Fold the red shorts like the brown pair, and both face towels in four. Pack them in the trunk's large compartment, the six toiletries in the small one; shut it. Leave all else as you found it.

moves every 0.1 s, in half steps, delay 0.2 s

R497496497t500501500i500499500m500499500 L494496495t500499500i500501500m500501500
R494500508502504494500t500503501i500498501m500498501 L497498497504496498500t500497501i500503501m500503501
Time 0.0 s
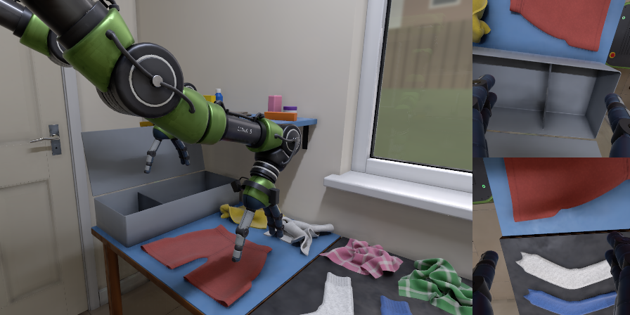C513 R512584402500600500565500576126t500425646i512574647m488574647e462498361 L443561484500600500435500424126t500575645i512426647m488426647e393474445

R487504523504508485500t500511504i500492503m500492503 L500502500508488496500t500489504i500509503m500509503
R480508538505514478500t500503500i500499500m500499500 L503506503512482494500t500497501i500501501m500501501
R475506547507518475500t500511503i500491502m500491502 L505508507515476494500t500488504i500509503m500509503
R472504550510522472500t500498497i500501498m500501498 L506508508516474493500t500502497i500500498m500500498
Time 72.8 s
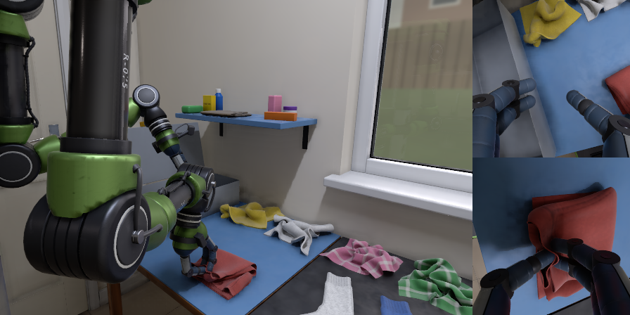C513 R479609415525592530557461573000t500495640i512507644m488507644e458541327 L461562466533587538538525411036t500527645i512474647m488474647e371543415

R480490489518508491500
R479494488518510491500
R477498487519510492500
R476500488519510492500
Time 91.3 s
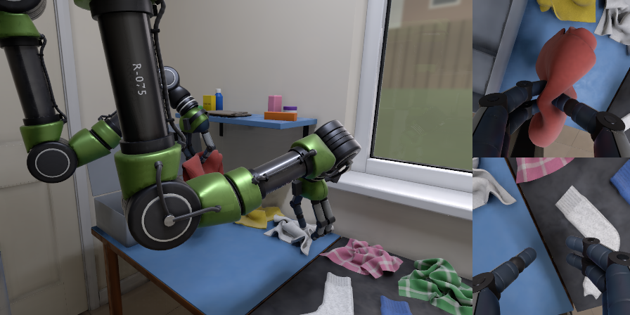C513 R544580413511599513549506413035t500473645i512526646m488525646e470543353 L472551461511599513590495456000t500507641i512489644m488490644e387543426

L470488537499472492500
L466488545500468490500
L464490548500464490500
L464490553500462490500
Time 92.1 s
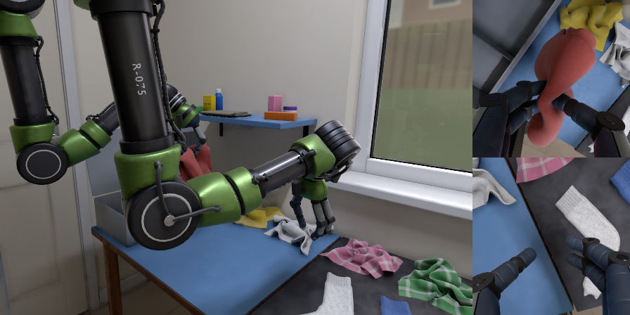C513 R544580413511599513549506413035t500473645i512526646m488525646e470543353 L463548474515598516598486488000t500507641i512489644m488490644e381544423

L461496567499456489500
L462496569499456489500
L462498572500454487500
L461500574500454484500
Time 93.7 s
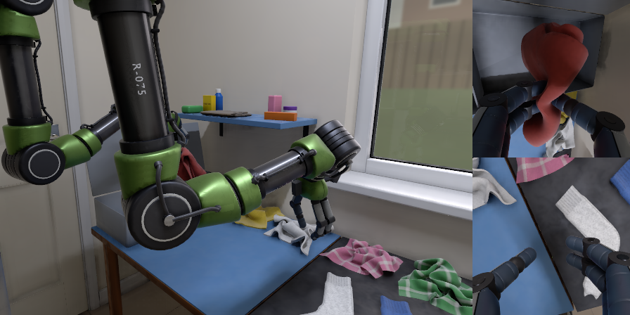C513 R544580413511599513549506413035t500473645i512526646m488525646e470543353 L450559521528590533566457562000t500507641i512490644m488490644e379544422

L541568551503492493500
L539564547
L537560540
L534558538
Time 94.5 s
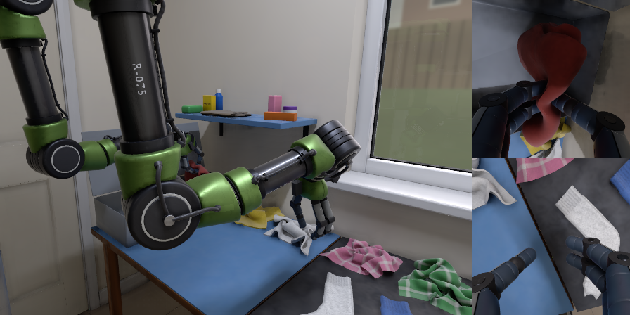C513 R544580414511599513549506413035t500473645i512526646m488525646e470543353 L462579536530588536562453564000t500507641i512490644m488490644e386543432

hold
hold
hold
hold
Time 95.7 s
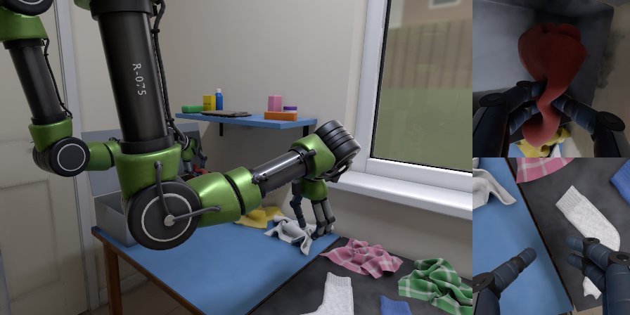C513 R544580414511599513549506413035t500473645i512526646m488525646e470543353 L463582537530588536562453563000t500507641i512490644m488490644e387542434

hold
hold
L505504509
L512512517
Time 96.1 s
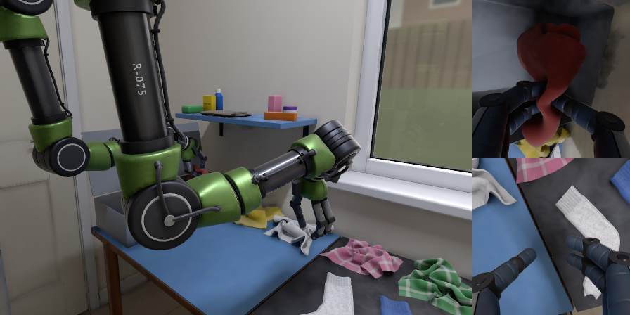C513 R544580414511599513549506413035t500473645i512526646m488525646e470543353 L463582537530588536562453563000t500507641i512490644m488490644e387542434

L517520524
L517526524
L515528523
L512530520500500497500
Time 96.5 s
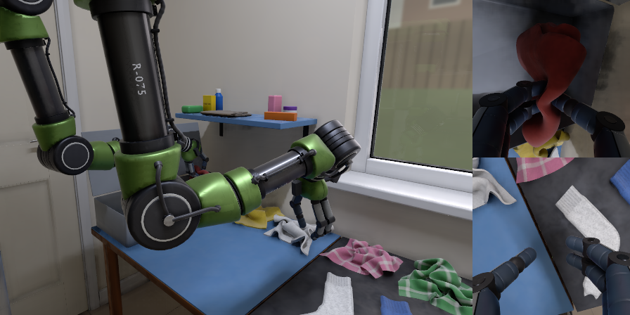C513 R544580414511599513549506413035t500473645i512526646m488525646e470543353 L465584540530588536562453563000t500507641i512490644m488490644e390542437

L509530515
L505534509
L499538502
L494540495
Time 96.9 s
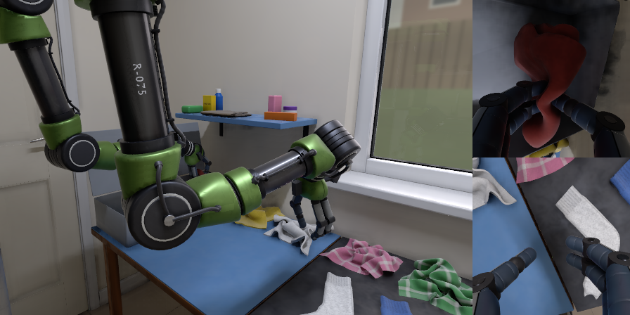C513 R544580414511599513549506413035t500473645i512526646m488525646e470543353 L467589543531588536561453564000t500507641i512490644m488490644e391541440

L489540488
L485540483
L481540479501500498500
L478538477503500497500
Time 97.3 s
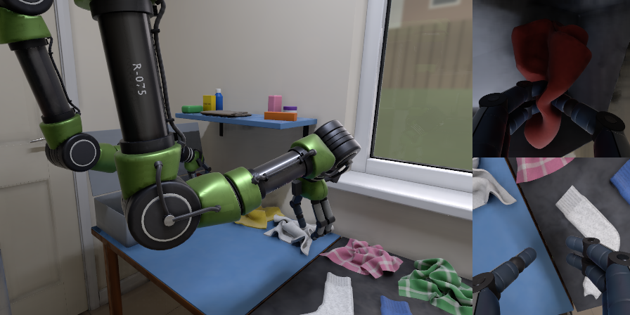C513 R544580414511599513549506413035t500473645i512526646m488525646e470543353 L466596542531588536561453563000t500507641i512490644m488490644e391541440

L475536474
L474532471503500497500
L473528470504500498500
L473524470504500498500
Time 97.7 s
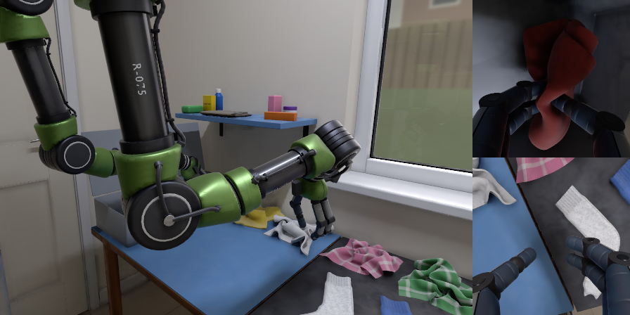C513 R544580413511599513549506413035t500473645i512526646m488525646e470543353 L463602539532587537561451563000t500507641i512490644m488490644e389542436

L473520470504500495500
L471518472
L471516472503500497500
L473514473503500497500
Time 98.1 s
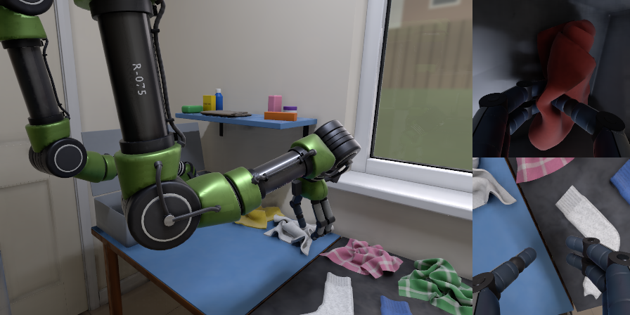C513 R544580413511599513549506413035t500473645i512526646m488525646e470543353 L459606534534586538560449562000t500507641i512490644m488490644e385543431

L475512474504500498500
L476510475
L484506482
L489502488501500498500
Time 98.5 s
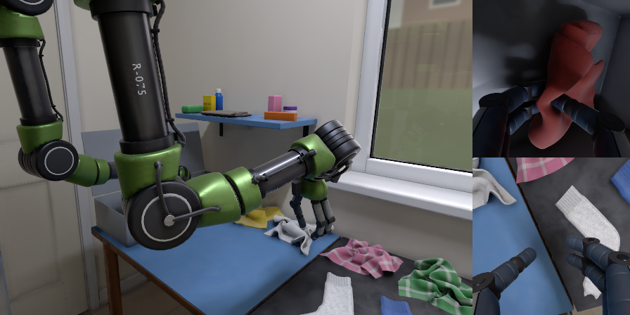C513 R544580414511599513549506413035t500473645i512526646m488525646e470543353 L455608530534585540560448561000t500507641i512490644m488490644e382543427

hold
hold
hold
hold
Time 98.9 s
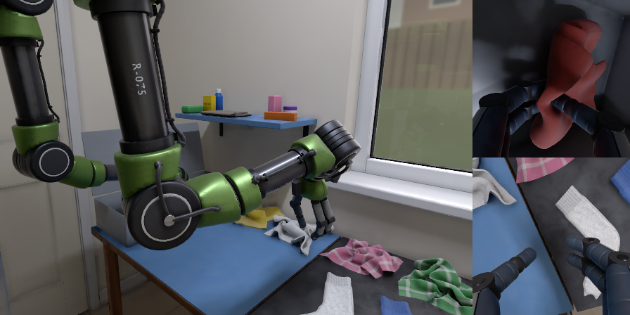C513 R544580414511599513549506413035t500473645i512526646m488525646e470543353 L454608529535585540559447560000t500507641i512490644m488490644e381543425

L493498502
L489498504m500517492
Lt500490495i500510495m500509495
L492500501t500509503i500493501m500492501
Lt500523505i500481502m500481502
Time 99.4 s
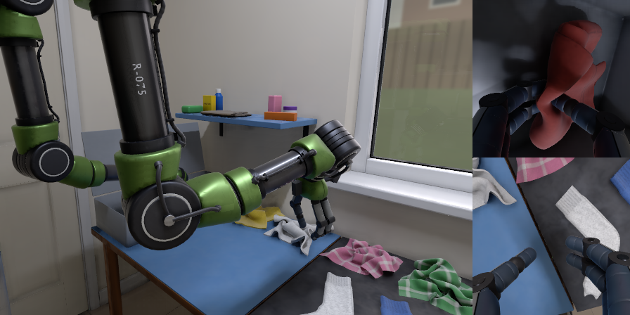C513 R544580414511599513549506413035t500473645i512526646m488525646e470543353 L453608529535585540559447560000t500507641i512490644m488490644e381543425

Lt500526505i500480502m500479502
L498498499t500521502i500483501m500483501
Lt500508500i500493500m500492500
Li500498500m500498500
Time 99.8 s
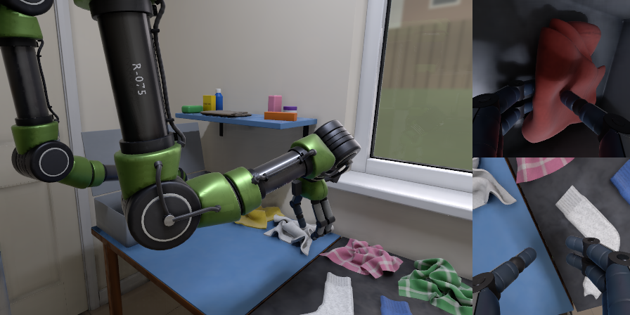C513 R544580414511599513549506413035t500473645i512526646m488525646e470543353 L453608529535585540559447561038t500528646i512473646m488473646e381543425

L497498497t500499500
L490498487493500505500t500499500
L480498476488500511500
L471494466483500515500
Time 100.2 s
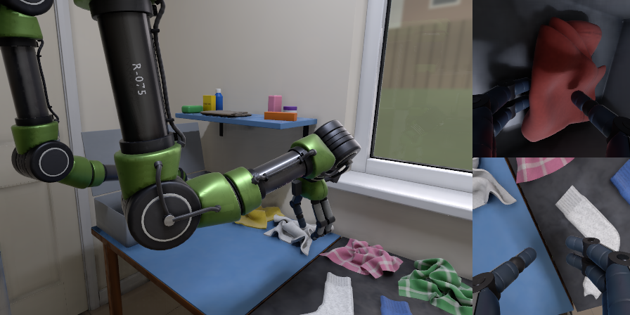C513 R544580414511599513549506413035t500473645i512526646m488525646e470543353 L453608529535585540559447561047t500532645i512469646m488469646e381543425

L466488462481498518500
L465478464481500518500
L467466465482500519500
L474454471487504516500
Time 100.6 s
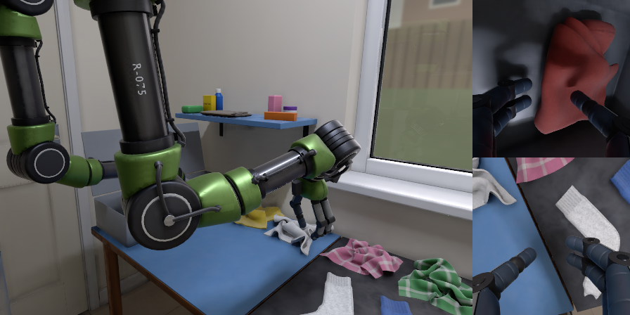C513 R544580413511599513549506413035t500473645i512526646m488525646e470543353 L449607524529590532563457565046t500532645i512469646m488469646e379544422

L480442476493506512500
L489434478495508509500
L495428481498510506500
L502428481499514507500
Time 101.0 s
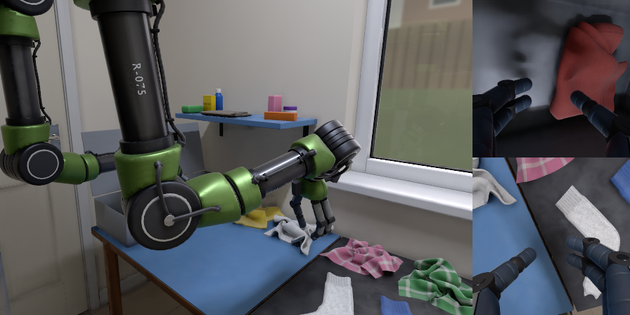C513 R544580413511599513549506413035t500473645i512526646m488525646e470543353 L445602520522594526567466566046t500532645i512469646m488469646e378544419

L505430481501516506500
L509434479502520507500
L510436478503520505500
L513440477503522505500
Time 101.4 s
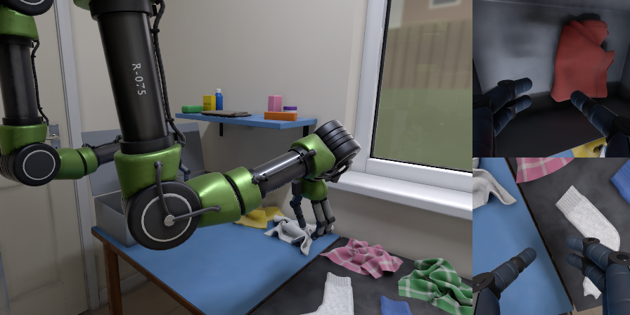C513 R544580413511599513549506413035t500473645i512526646m488525646e470543353 L445589516520595524573469561046t500532645i512469646m488469646e377543418

L516442477505520504500
L519448477505520504500
L518454478503518503500
L513468484
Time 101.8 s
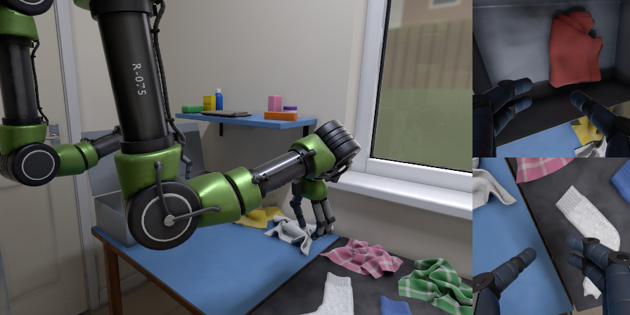C513 R544580414511599513549506413035t500473645i512526646m488525646e470543353 L447581514520595523579470553046t500532645i512469646m488469646e377543418

L506480492502508501500
hold
hold
L498498499500500500500
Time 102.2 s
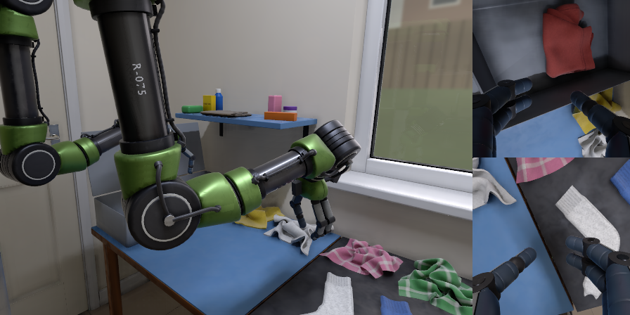C513 R544580413511599513549506413035t500473645i512526646m488525646e470543353 L450575511520595524584471546046t500532645i512469646m488469646e377544419

hold
R499500502 L502498494
R504504511500504500500 L521494481497506503500t500495500i500504500m500503500
R510510523499510502500 L543490463498514506500t500497500i500503500
R513514534499516504500 L564486446497520510500t500494499i500505499m500505499
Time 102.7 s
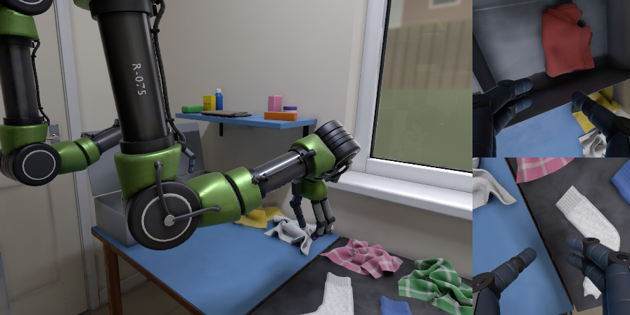C513 R544580414511599513549506413035t500473645i512526646m488525646e470543353 L450575511520595523584471546046t500532645i512469646m488469646e377544419

R516520541499520504500m500501500 L577486437497524510500t500487497i500511498m500511498
R516520547501522506500 L587490431496526512500t500498500i500502500m500501500
R516522547502522504500 L591492429496528512500t500493498i500506499m500505499
R515522545499522504500 L594496429494526513500t500505502i500497501m500498501
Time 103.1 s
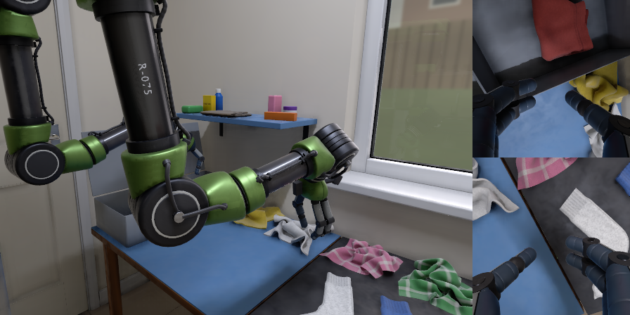C513 R546583420510599511540506409035t500473645i512526646m488525646e474543355 L462573502517597519591477535027t500521644i512478645m488477645e380544422

R513524544499522504500 L597500432496526512500i500498501m500499501
R512524546499520504500t500504499i500498499m500497499 L600508434494522511500t500504502
R512524543499518504500t500501500i500499500m500499500 L600518437492520509500t500501501
R510524542497516503500t500505499i500497500m500496500 L602530441492518509500
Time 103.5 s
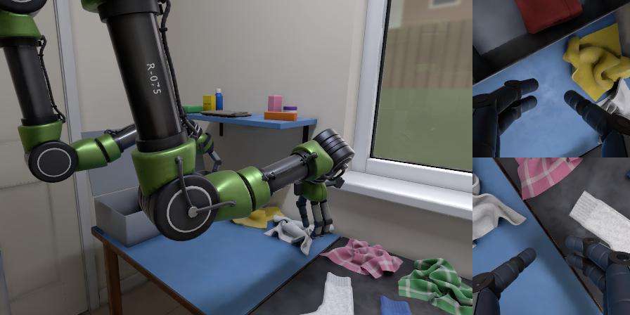C513 R549587427508599509529506404034t500474645i512525646m488525646e477542358 L477573492512598515596484523033t500525645i512476646m488475646e387543428

R508524540496516505500t500500501i500499501m500499501 L601540445492518509500t500499500
R508524538496516505500t500504500i500498500m500497500 L600552450494516508500i500501500m500501500
R507522536498516506500t500499500i500500501m500501500 L599560454492516507500i500501500m500499500
R505520532499516504500t500499500 L597566460492516507500m500502500
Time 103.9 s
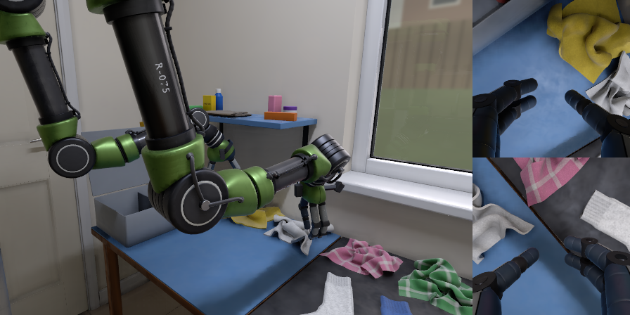C513 R550591434506600506520505402029t500477645i512523646m488523647e480541362 L494579483508599510599491514033t500525646i512475647m488475646e398541432

R502518530497514503500m500501500 L590570465492516507500t500499500m500499500
R501518527497514503500 L584570470495514506500t500496499i500502500m500502500
R500516523497512503500 L574566475495512506500t500499500i500501500
R500510516 L552546483
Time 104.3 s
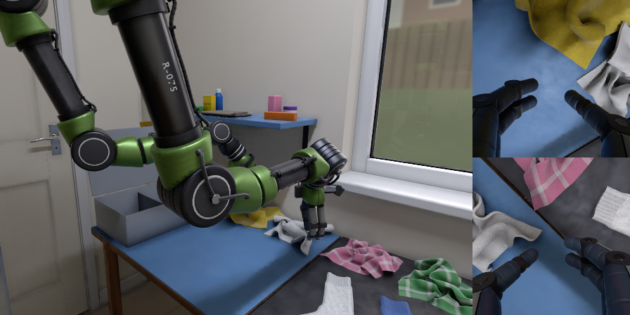C513 R551595439504600504512504401030t500476645i512524647m488524646e483540365 L509590478504600505600495506031t500524646i512476646m488476646e410537436

R499504507
R499500502500502500500
hold
R496498499
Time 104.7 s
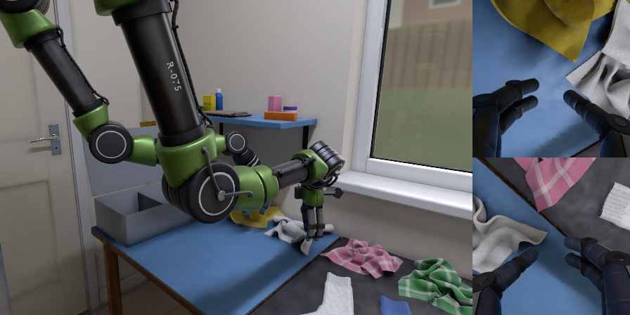C513 R551596441503600503508503400031t500476645i512524647m488524646e484540366 L516596476502600504600498503029t500524646i512477646m488477646e417534438

L497500500
hold
hold
R501508506499504502500 L510508500498498499500
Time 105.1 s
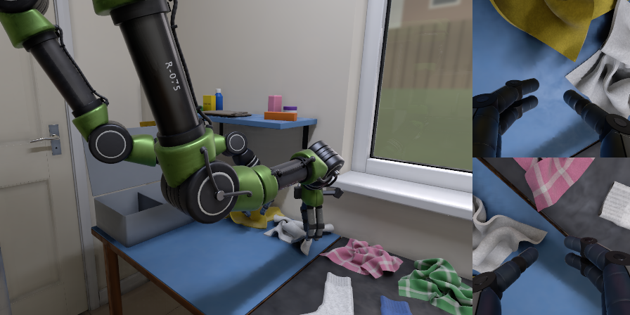C513 R551596441503600504508503400031t500476645i512524647m488524646e483540366 L515597476503600504600497503029t500524646i512477646m488477646e417534438

R501516511499508502500i500498499 L520516501497494500500m500501500
R502526517497512503500t500503500i500496499m500497500 L530526504496490502500
R502534520496514505500t500501500i500499499m500498500 L533532504495488503500t500499500m500499500
R503540518496516505500t500504499i500497499m500497499 L532538505495488503500i500501500m500501500
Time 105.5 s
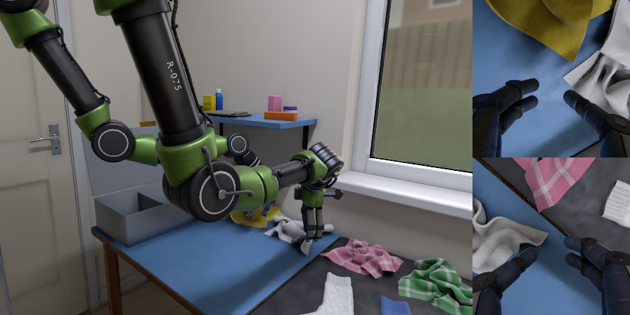C513 R551598442503600503505503400030t500476645i512523647m488524646e484539367 L517598476503600503600497504029t500524646i512477646m488477646e419533439

R502544517496516505500t500499500i500501500m500500501 L527544504496488502500
R498548512m500501500 L522548502m500501500
R500546510 L517548501
R500540513 L519540502500498500500
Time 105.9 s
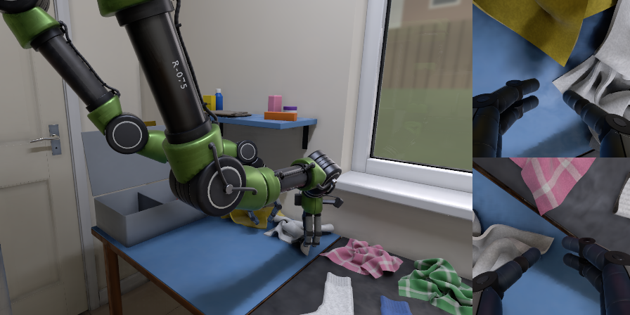C513 R552606445500600500496500400027t500478645i512521646m488522647e487538370 L523606477500600500599500511028t500523646i512478646m488478646e428527442

R499530517 L522530502
R497518516 L519516502
L510508500
hold
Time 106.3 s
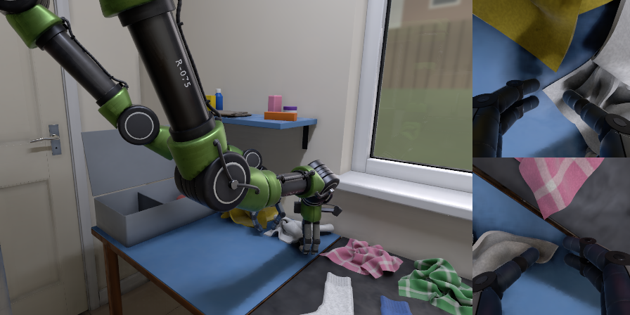C513 R552611447500600500496500400028t500477645i512522646m488522646e488537373 L527611478500600500599500512027t500523646i512478646m488478646e435521445

hold
Rt500500501
hold
hold
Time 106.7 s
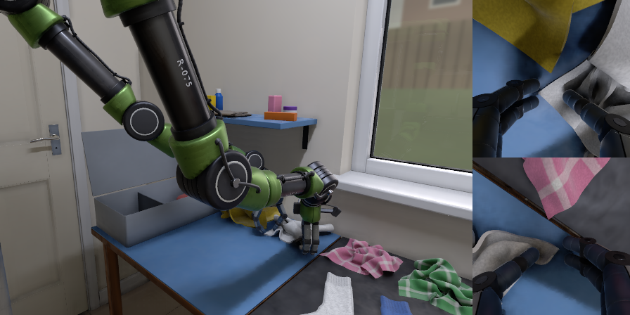C513 R552612448500600500496500400028t500477645i512522646m488522646e489537373 L527612478500600500599500512027t500523646i512478646m488478646e436520445

hold
L497496500
Rt500499500
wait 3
R498502499 L497500500
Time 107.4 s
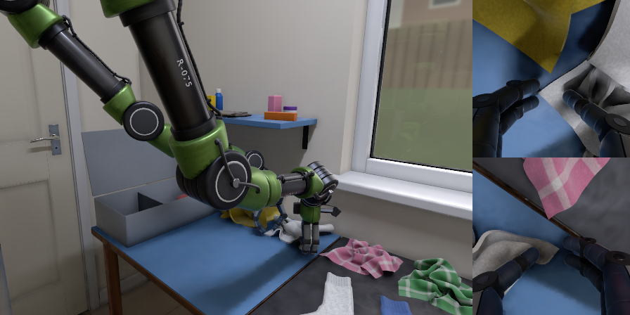C513 R552612448500600500495500400028t500477646i512522646m488522646e489537373 L527612478500600500599500512027t500523646i512478646m488478646e436521445

L497502500
R497504500 L497504500
L497506500
L496506499
R498502499 L496508499
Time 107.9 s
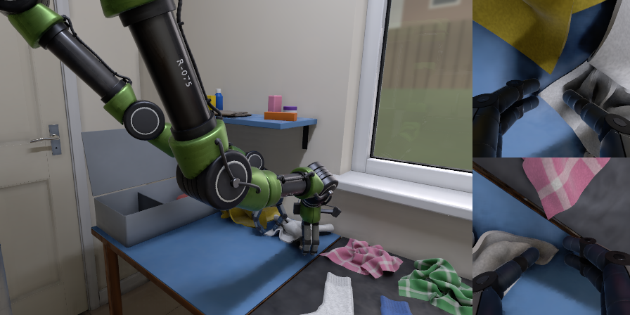C513 R552612448500600501495501400028t500477645i512522646m488522646e489537373 L527613478500600500599500512027t500523646i512478646m488478646e437520446

R498504499 L497508497
L497508497
L496508499t500501500
hold
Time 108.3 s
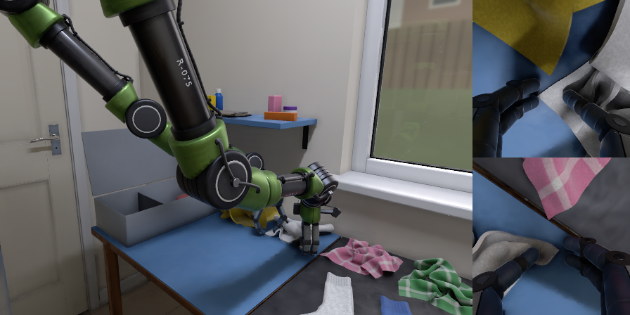C513 R552612448500600501495501400028t500477645i512522646m488522646e489537373 L527614478501600500599499512027t500522645i512478646m488478646e438519446

R498504499
L494504498t500502501
Lt500503501
R497504500
Rt500498501
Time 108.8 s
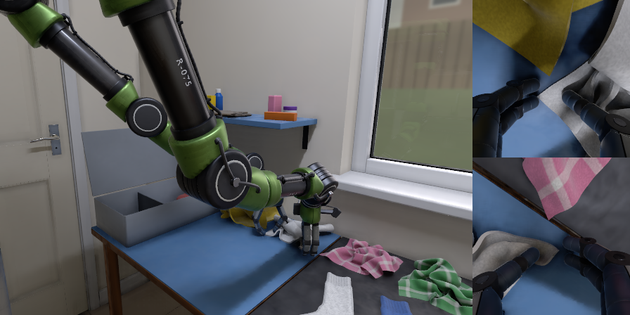C513 R552612448500600501495501400028t500477645i512522646m488522646e489537373 L527614478501600500599499512026t500522645i512478646m488478646e438518446

hold
R498504499 Lt500503501
hold
Lt500504502
hold
L496504499
Rt500497501
hold
Rt500499500 Lt500505501
R498496499497504500500t500504499i500498500m500498500
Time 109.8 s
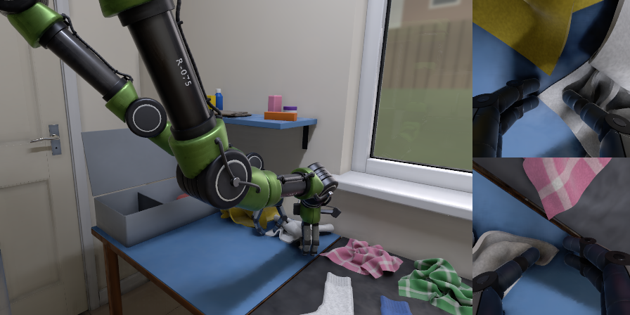C513 R552612448500600501495501400028t500477645i512522646m488522646e489537373 L527614478501600500599499512027t500522645i512478646m488478646e438518446

R497488497496508499500t500501500
R497484495496510499500t500506498i500496499m500496499 Lt500505502
R496484492497512500500t500513496i500490497m500490497
R495490483498514499500t500502500i500499500m500498500 Lt500505502
R494496479500516500500t500496502i500502501m500502501
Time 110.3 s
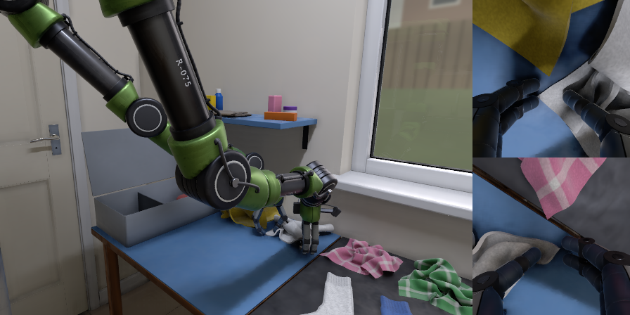C513 R552611448500600500492500400024t500480645i512520646m488521646e488537373 L528614478501600500599499512027t500523645i512478646m488478646e438518446

R494506482500514500500
R496514489m500503501
R498518499
R499516504 Lt500505501
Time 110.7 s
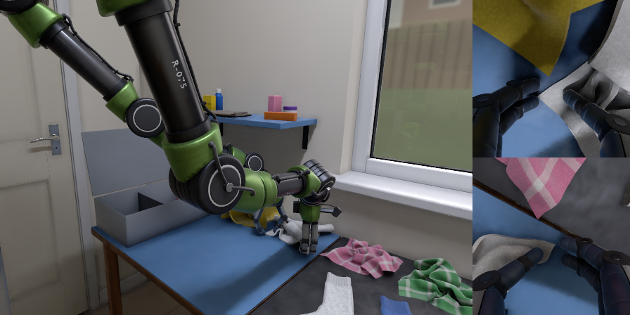C513 R551611445500600499484499401022t500480645i512519646m488519646e486538370 L527614478501600500599499512028t500523646i512478646m488478646e438518446

R499510507
hold
Rt500499500
R497502500
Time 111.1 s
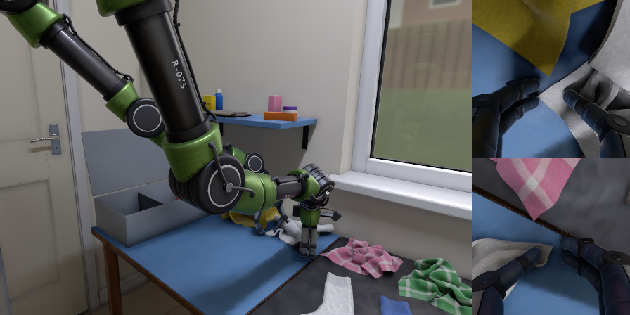C513 R551613445500600499483499401023t500480645i512520646m488520646e486538371 L527614478501600500599499512028t500523646i512478646m488478646e438518446

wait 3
R498504499t500498500
Rt500498501
R498504499
hold
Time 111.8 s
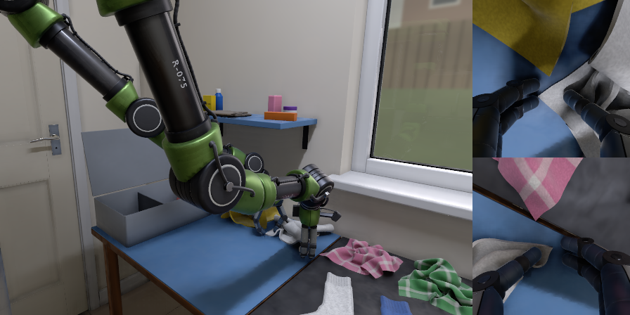C513 R551613445500600499483499401023t500479645i512520646m488520646e486538371 L527614478501600500599499512028t500523645i512478646m488478646e438518446

R497504500
R497506500
hold
R498504499
R498504499t500497501
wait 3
Rt500496501 Lt500504501
hold
hold
Rt500501500i500499500m500499500 Lt500497499i500503499m500502499
R499506502t500507498i500495499m500495499 L497504497t500488496i500509498m500509498
Rt500501500i500499500m500499500 Lt500478491i500517494m500516494
R499504502t500510497i500492498m500492498 L497502497t500472486i500522491m500522491
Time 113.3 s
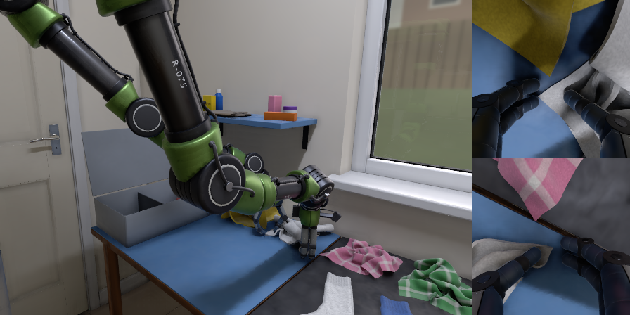C513 R551614445500600500483500401022t500480645i512519646m488520646e486538371 L527614478501600500599499512027t500523645i512479646m488479646e439518446

Rt500499502i500500501m500499501 Lt500479490i500518493m500518493
Rt500506498i500495498m500494498 L498498499t500491497i500509498m500509498
R497502497t500496502i500502501m500502501 L497502497t500499502i500501501m500504500
R497504497t500495502 Lt500504504i500498502m500501501
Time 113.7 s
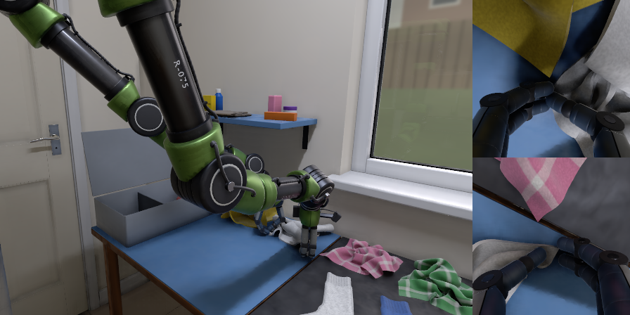C513 R552614446500600500483500401011t500487643i512514645m488515646e487538371 L527615478500600500599500512000t500502636i512495640m488493641e439518446

R497504500t500493503 L496504499t500505505i500497503m500499502
Rt500493503 Lt500506504i500496503m500497502
R497506500t500493503 L496504499t500506504i500495503m500497502
Rt500493503
